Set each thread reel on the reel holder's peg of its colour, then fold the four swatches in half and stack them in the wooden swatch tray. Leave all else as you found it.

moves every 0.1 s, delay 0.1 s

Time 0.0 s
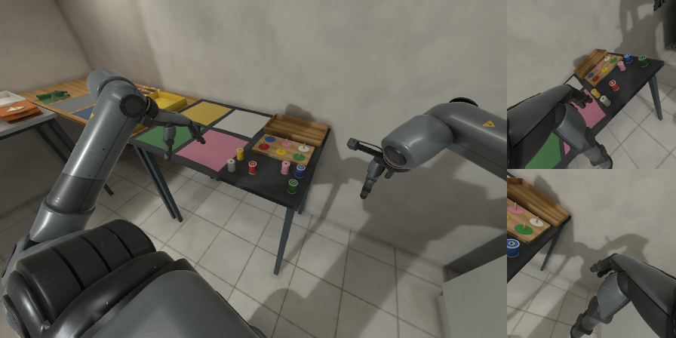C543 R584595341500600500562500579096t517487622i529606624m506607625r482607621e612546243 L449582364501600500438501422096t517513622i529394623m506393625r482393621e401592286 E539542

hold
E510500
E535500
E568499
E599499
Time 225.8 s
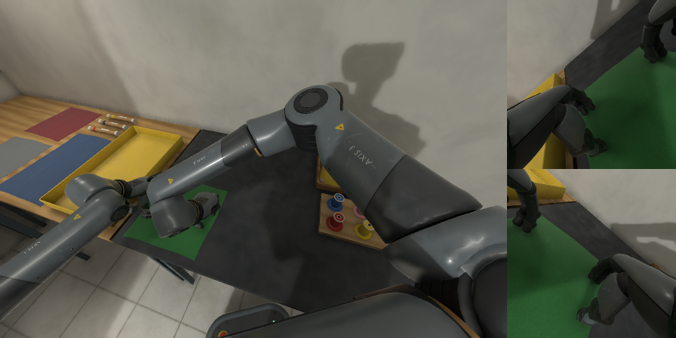C548 R462638323500600501529499596059t517509624i527585624m506585625r487540567e528546320 L417637337501600501472501404059t517491624i527415625m506415624r487460567e383588227 E488548

L500504500500501500500
hold
L500504500500500500500
hold
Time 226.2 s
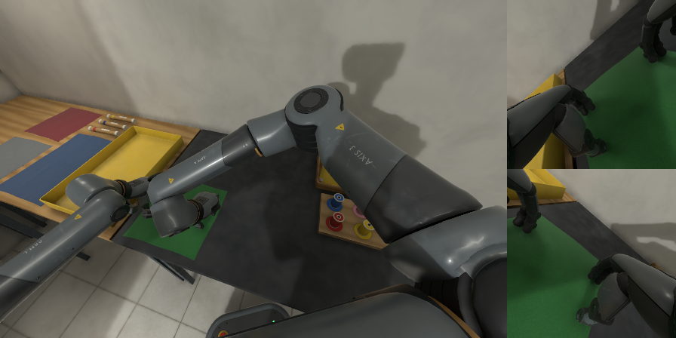C548 R462638323500600501529499596059t517509624i527585624m506585625r487540567e528546321 L417637337500600501471501404060t517492624i527415625m506415624r487460567e382589228 E488548

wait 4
R500503500499500500500t499498500 L500503499499500500500m500499501
hold
L500504500
hold
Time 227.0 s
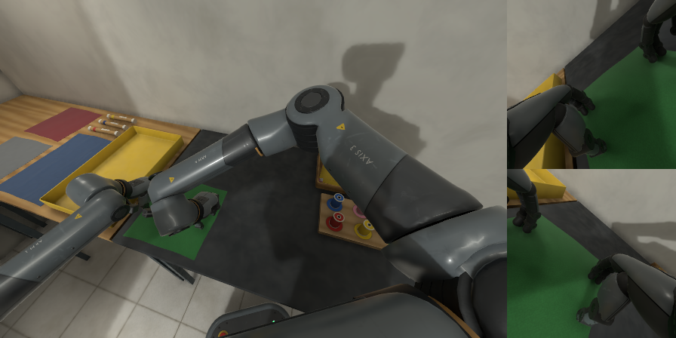C548 R462638323500600500529500596060t517509624i527585624m506585624r487540567e528546321 L417637337500600501471501404060t517491624i527415625m506415625r487460567e382588228 E488548

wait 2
Rt500505500i499494500m500495500 Lt500495500i500505500m500505500
Rt500511500i499488500m500489500 Lt500489500i499511500m500511500
Rt500512500i499488500m500488500 Li499512500m500512500
R501504500t500511500i499488500m500502500 Lt500489500i499512500m500512500
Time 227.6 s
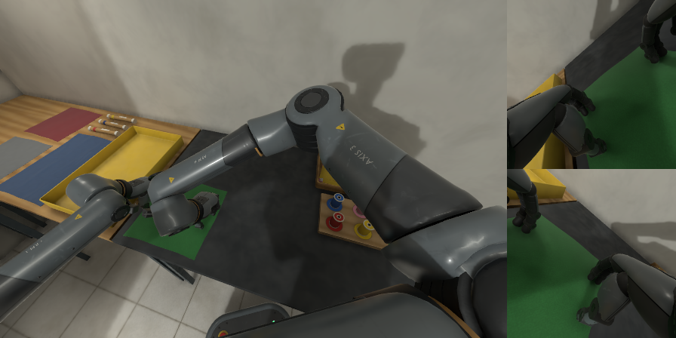C548 R462638323500600500529500596054t517510624i527579625m506583624r487540567e528546321 L417637337500600501471501404055t517490624i527420625m506418625r487460567e382589228 E488548

Rt501504500i500498500m500499500 Lt501502500i499511500m500513500
R501503501t501518497i499493498m500492498r500501498 Li499506500m500506500
R501503501t502529493i499487497m500484496r500500497 Li500503499m500506499
Rt503534490i499485496m500483495r500500497 Lt501486498i499508498m500505498r500500499
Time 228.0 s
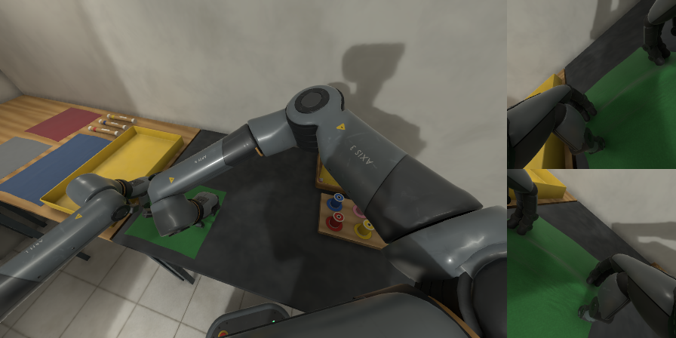C548 R462638323499600500529500596042t517515624i526571624m506577624r487540566e528546321 L418637337501600501471501404040t517488624i526429626m506432625r487460567e382589228 E488548

Rt503525492i499487497m500487497r500500497 Lt502473495i499513496m500510496r500500497
R500502500t502514496i499489498m500490499r500500497 Lt503463491i499518495m500513494
Ri499492498m500492499r500500497 Lt503469491i499515496m500512495r500500497
R500502501t501508498i499490498m500493499r500500497 Lt502482493i499511497m500510497r500500497
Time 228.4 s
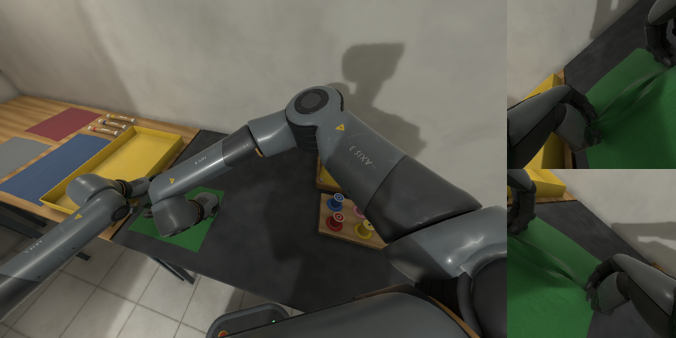C548 R462639323500600500529500596000t519547616i524557622m506558620r487540562e528547321 L417638337500600500471500404008t518466620i525442622m506442621r487459565e383589228 E488548

R500503500t500504499i499492498m500497500 Lt501488496i499511498m500508499r500500497
Rt500499502i500495500m500500502r500501497 Lt501491497i499510498m500506500r500500497
Rt500496502i500496500m500502502 L499504499t500495499i499508498m500503500r500500497
Rt500494503i500497500m500502502 Lt500497500i499507499m500502501
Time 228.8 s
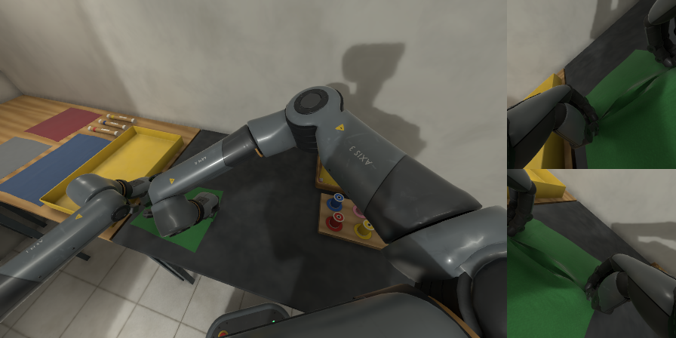C548 R462639323500600500529500596000t518546618i524555623m506554620r487541559e528547321 L417637337500600501471501404000t518461620i524445623m506448621r487459561e382589228 E488548

Rt499494503i500498501m500502502r500501499 Lt499500501i500505500m500501501r500499497
R500503499t499494503i500499501m500502502 Lt499501501i500504500m500501501
Rt499494502r500501501 Lt500501501
Rt499494502r500500503 Lt500501501i500502500m500501501r500499500
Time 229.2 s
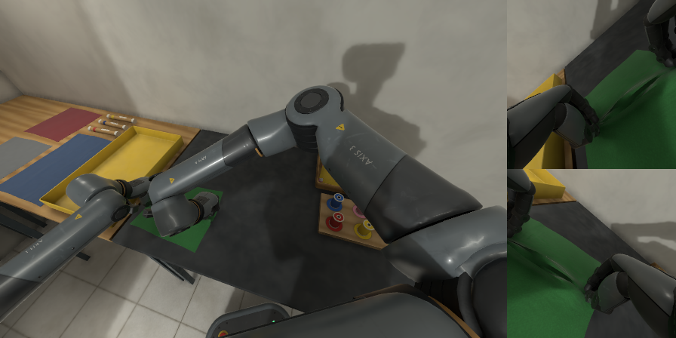C548 R462639323500600501529499596000t518542621i524554624m506556623r487542557e528546321 L417637337500600501471501404001t517465622i524448624m506448623r487459558e382589228 E488548

Rr500499504 L500504499t500501501m500500501r500500502
R500503499t499495502 Li500501500r500500503
Rr500499503 Lr500501504
Rt500496501 Lm500501500
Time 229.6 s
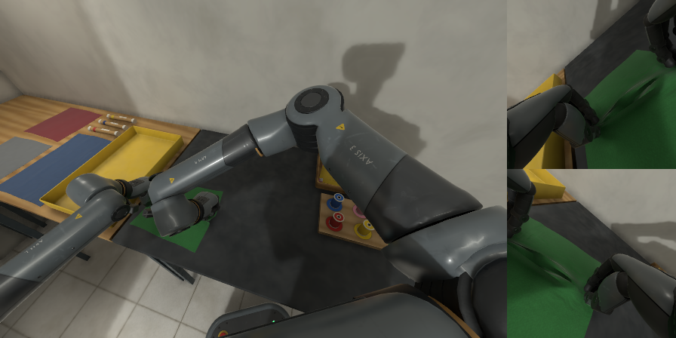C548 R462639323500600501529500596000t517539622i524553624m506557624r487541561e528546321 L417637337500600501471501404002t517467623i524449624m506448624r487458559e382589228 E488548

Rr500500502 Lr500501503
Rr500500502 Lt499500500
Lr500500502
Rt500496502
Lt500501500r500500501
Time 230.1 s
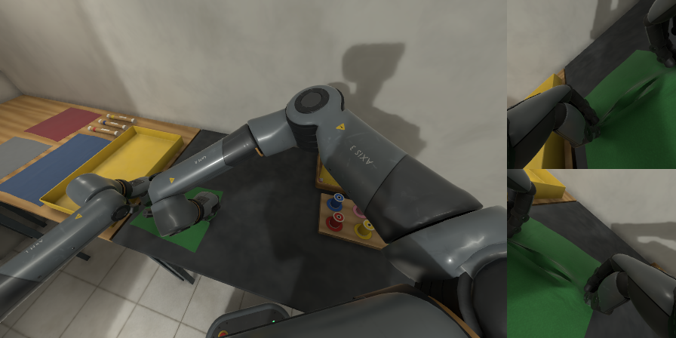C548 R462639323500600500529500596000t517539622i524553624m506557624r487541564e528546321 L417637337500600501471501404002t517467623i524449624m506449624r487459564e382589228 E488548

R500502499m500501501r500500501 L499504499
Lr500500501
Rm500500501
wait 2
Rt500503499i500496499m500496498 Lt500493499i500504500m500503499
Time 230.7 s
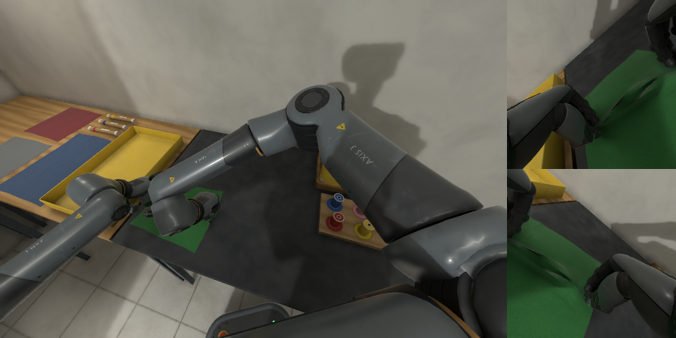C548 R462638323500600500529500596000t518539622i524554624m506557624r487541565e528546321 L417637337500600501471501404002t517468623i524449624m506449624r487459565e382589228 E488548

Rt501513495i499491497m500492496r500500498 Lt501483495i499509497m500508496r500500498
Rt503524489i499486494m500487493r500500497 Lt503472489i499514494m500512493r500500497
Rt503524488i499486494m500489494 Lt503469486i499516492m500514492
Rr500500497 Lr500500497
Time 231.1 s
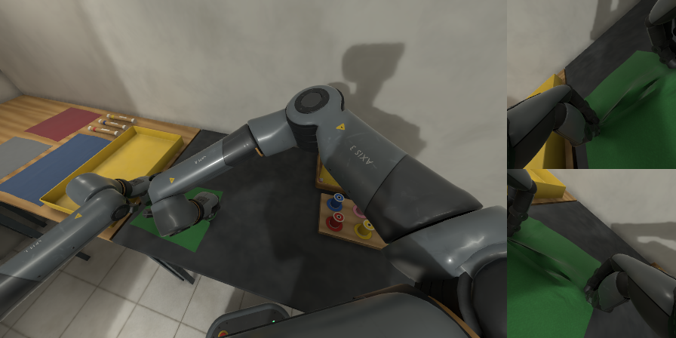C548 R462639323500600500529500596000t516544621i524551624m506550621r487541563e528546321 L417637337500600501471501404000t517464623i524450625m506452623r487459563e382589228 E488548

Rt504522489i499485493m500492496r500500497 Li499517493r500500497
Lm500513493
Rt504522489r500501497 Lt504470487i499518492r500499497
Rm500491496 Lt504470486m500514492
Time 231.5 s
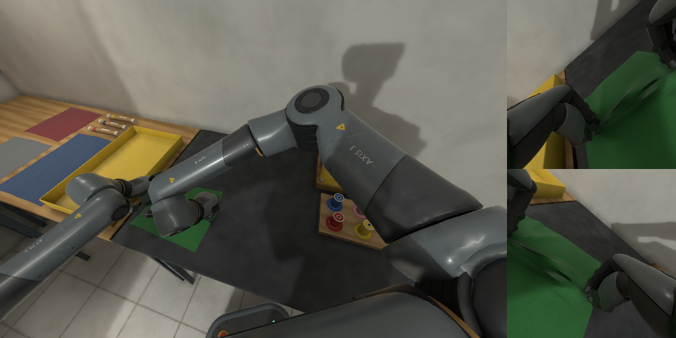C548 R462639323500600500529500596000t516544621i524551624m506549621r487541559e528546321 L417637337500600501471501404000t517464623i524452624m506452623r487459559e382589228 E488548

Rt505523489i499485493r500501498 Lt504469486i499517492m500514492r500499498
Ri499484493r500501498 Lm500515492r500499499
Rm500491495 Lr500499499
Rt504524488 Lm500515491
Ri499483493 Lt504469486
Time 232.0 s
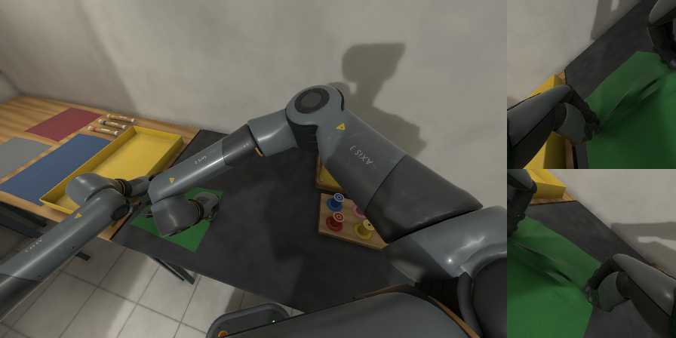C548 R462639323500600500529500596000t516544621i524551624m506548622r486543556e528546321 L417637337500600501471501404000t517463623i524452624m506453624r486457557e382589228 E488548

Rm500491495
R500501500 L499505498
R499499500i499483492 L499502497
R499496499m500490494 L499499497
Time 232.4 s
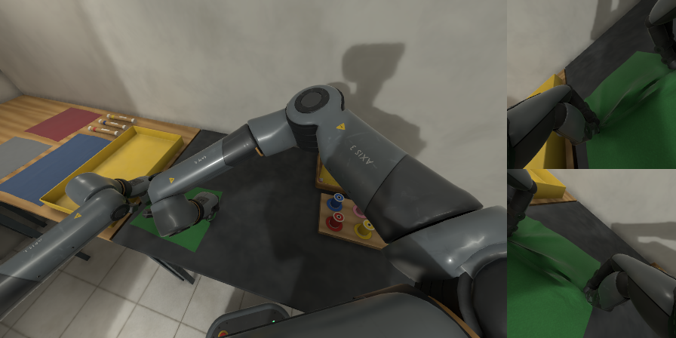C548 R462638323500600500529500596000t516544621i524551625m506548622r486543556e528546321 L417636337500600501471501404000t517461623i524453624m506454624r486457556e382588228 E488548

R499492498 L499495497
R499489497t505525487 L499491497
R499487497 L499487497
R500489497 L499489497
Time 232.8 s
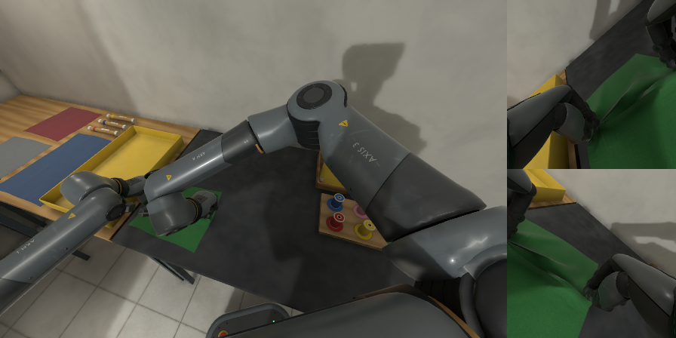C548 R462635322500600500529500596000t516544621i524550625m506548622r486543556e529544320 L417634335500600500471500404000t516459622i524452624m506456623r486457556e382587227 E488548

R500494499 L500494498
hold
Ri499484492
R500500500t504522489i499486493m500492495r500501499 L500500500
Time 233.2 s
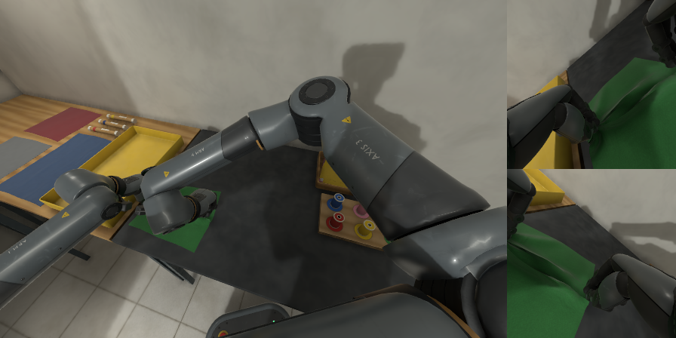C548 R462632321500600500529500596000t516544621i524550625m506548622r486543556e529543320 L417631335500600500471500404000t516459622i524452624m506456623r486457556e381585226 E488548

R500500500t503515493i499493496m500498498r500500501
R499500501t501494499i501509500m500513502r500499505
R498500502t500475501i502527502m500527503r500498506
R498500502t499469502i502522501r500498509
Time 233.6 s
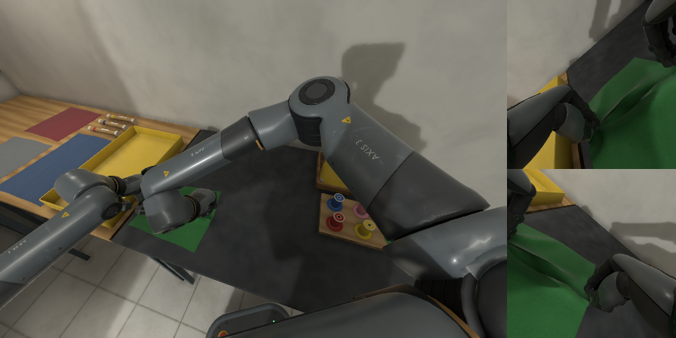C548 R461632322500600500529500596000t517542620i524556624m506555623r487542559e529543320 L417631335500600500471500404000t516459622i524452624m506456623r486457556e381585226 E488548

R498500502t499476502i502519500m500519501
R498500502t500489501i501507499m500508500
R498500502
R498500503t501500500
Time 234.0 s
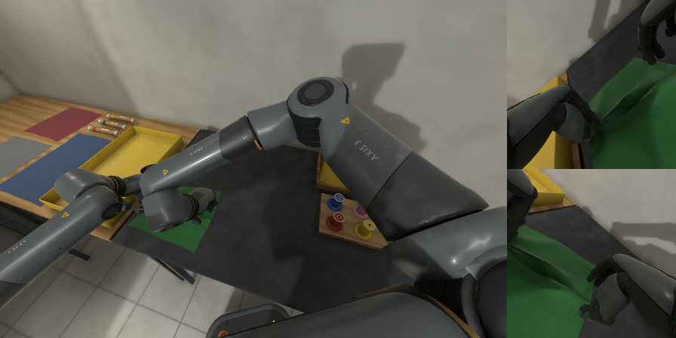C548 R460632323500600500529500596048t516514623i526579625m506579625r487541566e528543320 L417631335500600500471500404000t516459622i524452624m506456623r486457556e381585226 E488548

hold
R499500502
R499502502t500501501i500499500m500499500
R499505501
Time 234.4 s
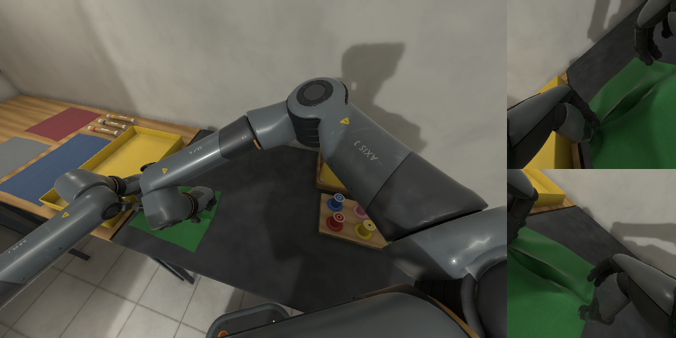C548 R460632324500600500529500596047t517515623i526579625m506579625r487541566e528543320 L417631335500600500471500404000t516459622i524452624m506456623r486457556e381585226 E488548

R500508500
R500508500
R500508500
R500508499
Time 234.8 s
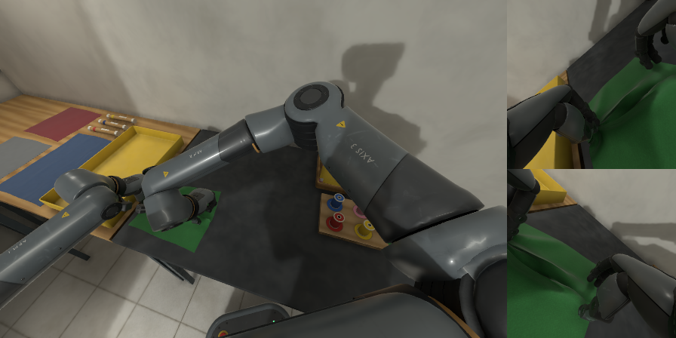C548 R459635324500600500529500596046t517516624i526578625m506578625r487541566e527545320 L417631335500600500471500404000t516459622i524452624m506456623r486457556e381585226 E488548

R500505499
R501502500
hold
hold
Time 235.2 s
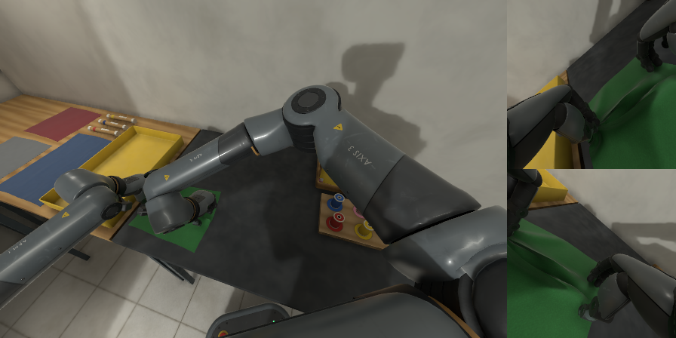C548 R460637324500600500529500596046t517516624i526578625m506578625r487541566e527546320 L417631335500600500471500404000t516459622i524452624m506456623r486457556e381585226 E488548

hold
R500500500
R500502500
R500503500
R500503500
R500502500
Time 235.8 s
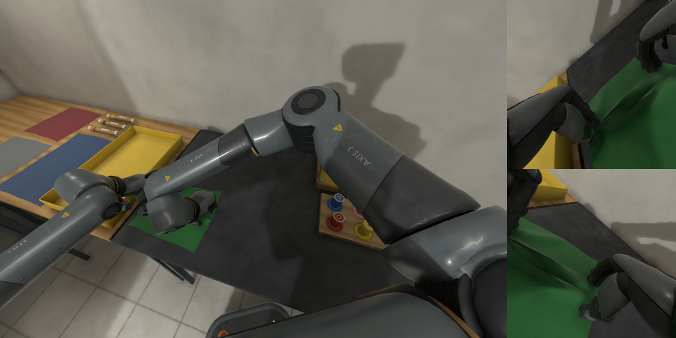C548 R460638324500600500529500596046t517516624i526578625m506578625r487541566e527546320 L417631335500600500471500404000t516459622i524452624m506456623r486457556e381585226 E488548

R500503500
Rt500500499i500500499
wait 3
Rt501501500m500501500
hold
hold
Rt500504500i500497500m500497500
Rt500509500i499491500m500491500
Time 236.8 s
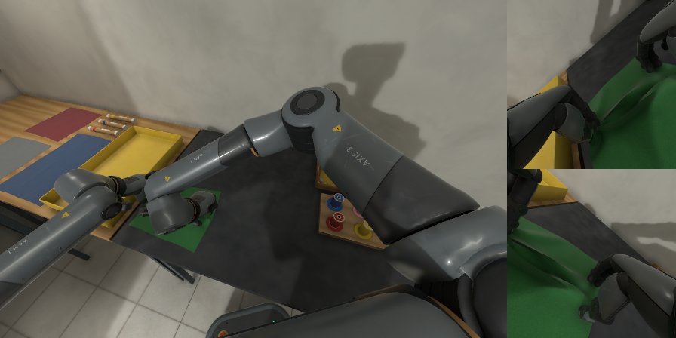C548 R460638324500600500529500596046t517515623i526578624m506578624r487541566e526547320 L417631335500600500471500404000t516459622i524452624m506456623r486457556e381585226 E488548

Rt500512500i499489500m500489500
R500503500t500512500i499489500m500489500
Rt501508499i500497499m500497499
Rt502521495i499491498m500493497r500500498
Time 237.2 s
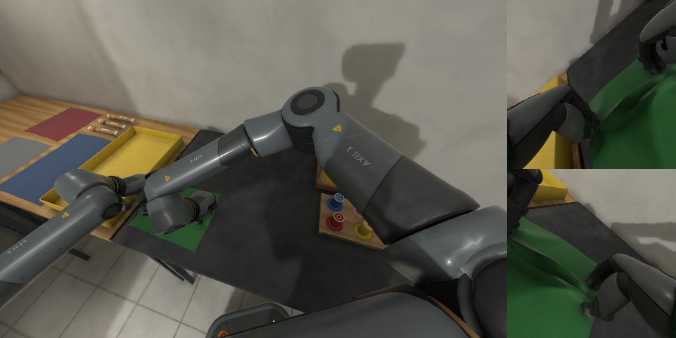C548 R459638324500600500529500596030t516521624i525569625m506567624r487541566e527547320 L417631335500600500471500404000t516459622i524452624m506456623r486457556e381585226 E488548

R501503501t504533490i499485496m500488495r500500497
Rt504531489i499486496m500487495
Ri499488497m500490497r500500497
R500501499t501510496m500494499r500500497
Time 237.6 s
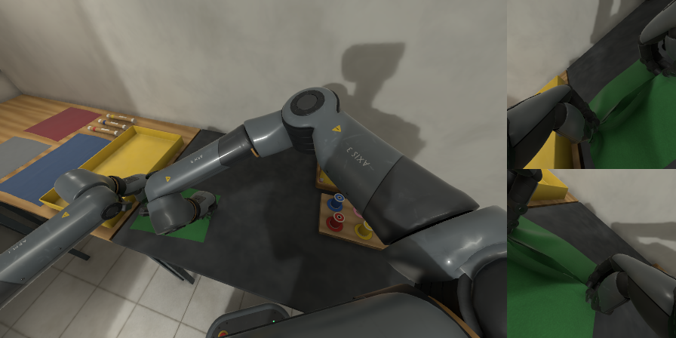C548 R460639324500600500529500596000t518545618i525559622m506557620r487541564e527547320 L417631335500600500471500404000t516459622i524452624m506456623r486457556e381585226 E488548

R500502499t500504499i500494499m500498501
Rt500500501i500496499m500499501r500500497
Rt500498502i500497500m500500501
Rt500495503i500498501m500501502r500501497
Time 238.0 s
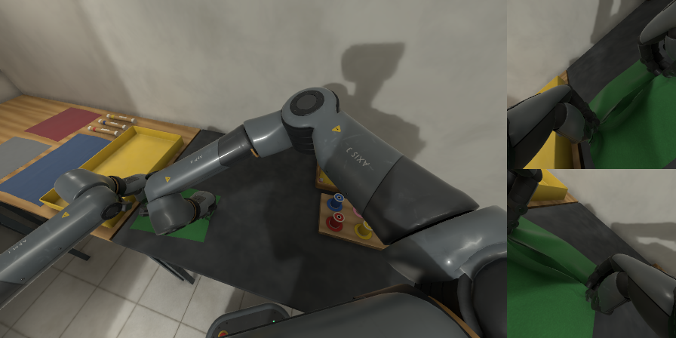C548 R459639324500600500529500596000t518543619i525559623m506556622r487541560e526547320 L417631335500600500471500404000t516459622i524452624m506456623r486457556e381585226 E488548

R500503499t499494503i500499501m500502502
Rr500501499
R500503499r500501501
Rt499496501r500500502
Rr500499503
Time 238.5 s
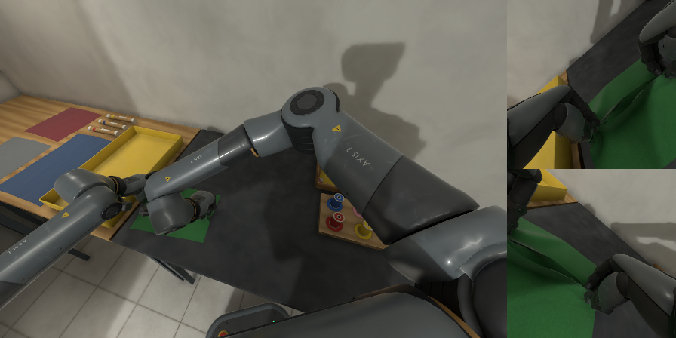C548 R459639324500600501529500596001t518540622i524557624m506557624r487542558e526547320 L417631335500600500471500404000t516459622i524452624m506456623r486457556e381585226 E488548

Rr500499503
R500502498t499496502r500499503
hold
R500503499t500496501r500500502
R500503499m500500501r500500502
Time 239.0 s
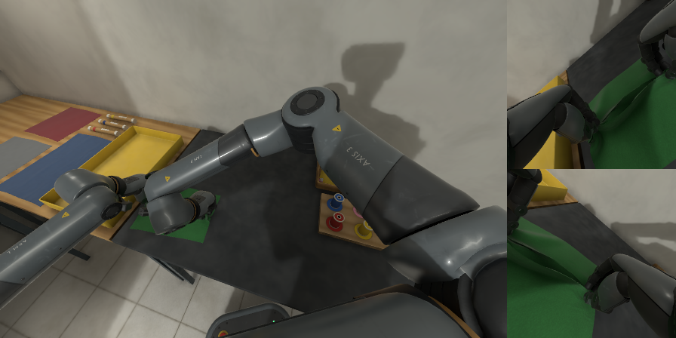C548 R459639324500600500529500596002t517539622i524558624m506558624r487541563e526547320 L417631335500600500471500404000t516459622i524452624m506456623r486457556e381585226 E488548

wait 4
Rr500500501
R500502498
hold
hold
Rt499498501
Rt500506498i500496499m500496498r500500499
Rt502517494i499490497m500491496r500500497
Rt503526488i499485494m500486493
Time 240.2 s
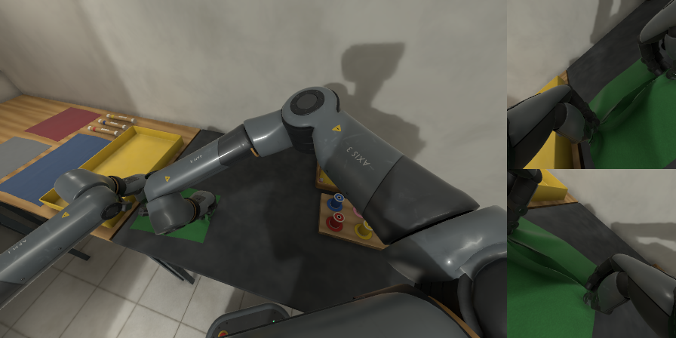C548 R460639324500600500529500596003t517538622i524557624m506557624r487541565e526547320 L417631335500600500471500404000t516459622i524452624m506456623r486457556e381585226 E488548

R500502499t503524488r500500497
Ri499485494r500500497
hold
Rm500490495r500500497
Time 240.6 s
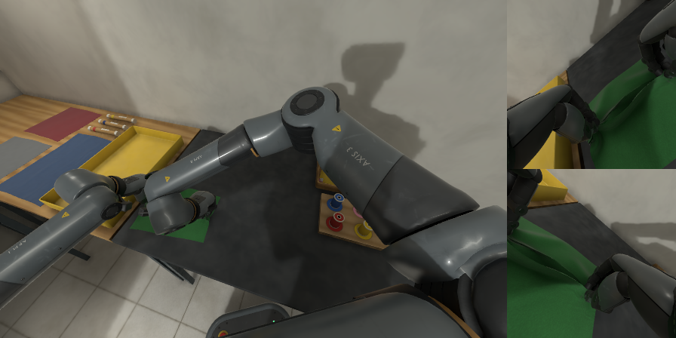C548 R459639324500600500529500596000t518542621i524556624m506553622r487541561e526547320 L417631335500600500471500404000t516459622i524452624m506456623r486457556e381585226 E488548

Rt503524489i499484494m500489495
Rt503524488r500501498
Rt503525488m500489494
Ri499483493m500488494r500501499
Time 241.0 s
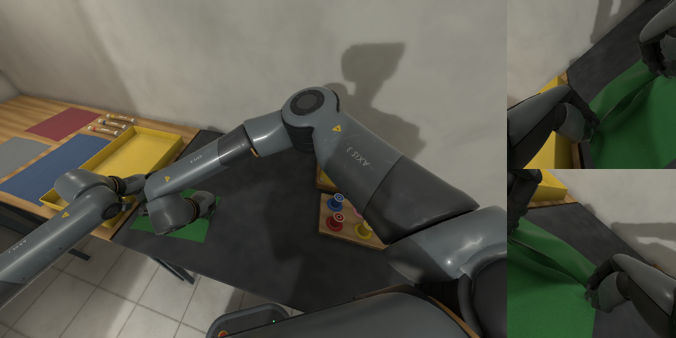C548 R459638324500600500529500596000t517542622i524556624m506552623r487542558e526547320 L417631335500600500471500404000t516459622i524452624m506456623r486457556e381585226 E488548

Rr500501499
Rt503526487r500501499
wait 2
R500501499
R500498499
R500495498
R500491498
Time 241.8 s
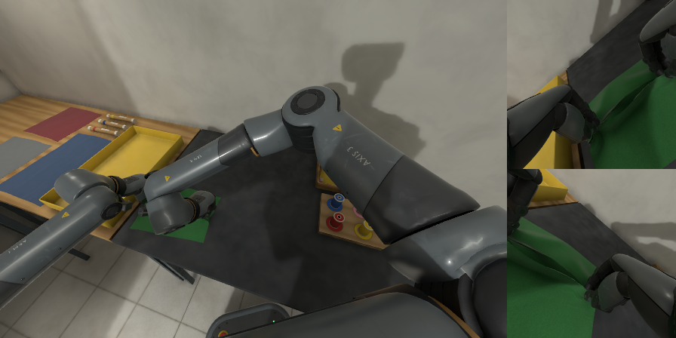C548 R460638324500600500529500596000t517542622i524555625m506552623r486543557e527546320 L417631335500600500471500404000t516459622i524452624m506456623r486457556e381585226 E488548

R500488498 L500498500
R500487499 L500496500
R499486499 L500493500
R499485498 L501489500
